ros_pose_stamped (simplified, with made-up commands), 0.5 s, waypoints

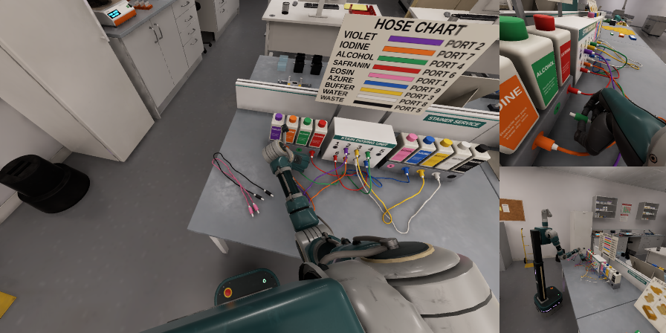R 527 -354 848, 42 -23 -88, -48 -88 0, 2, tips 18 35 106, 18 58 108, 7 45 62, -10 43 56, -22 42 51. Base. Head -15 56. Camera 122 -22 1515, 54 -14 -83, -26 -97 0
pose: {position: {x: 0.5268, y: -0.3538, z: 0.8481}, orientation: {x: 0.938, y: -0.240, z: 0.241, w: 0.062}}
gripper: {position: 0.0019}
thumb: {thumb_x: 0.0184, thumb_y: 0.0346, thumb_z: 0.1059}
index: {index_x: 0.0184, index_y: 0.0577, index_z: 0.1076}
middle: {middle_x: 0.0067, middle_y: 0.0453, middle_z: 0.0623}
ring: {ring_x: -0.0099, ring_y: 0.0430, ring_z: 0.0559}
little: {little_x: -0.0217, little_y: 0.0420, little_z: 0.0508}
base: {forward: 0.0000, left: 0.0000, turn_left: 0.000}
head: {pan: -0.262, tilt: 0.978}

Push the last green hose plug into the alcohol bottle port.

pose: {position: {x: 0.5394, y: -0.3623, z: 0.8469}, orientation: {x: 0.940, y: -0.236, z: 0.240, w: 0.060}}
gripper: {position: 0.0000}
thumb: {thumb_x: 0.0197, thumb_y: 0.0421, thumb_z: 0.1025}
index: {index_x: 0.0195, index_y: 0.0504, index_z: 0.1039}
middle: {middle_x: 0.0067, middle_y: 0.0454, middle_z: 0.0622}
ring: {ring_x: -0.0100, ring_y: 0.0433, ring_z: 0.0557}
little: {little_x: -0.0213, little_y: 0.0417, little_z: 0.0511}
base: {forward: 0.0002, left: -0.0001, turn_left: 0.000}
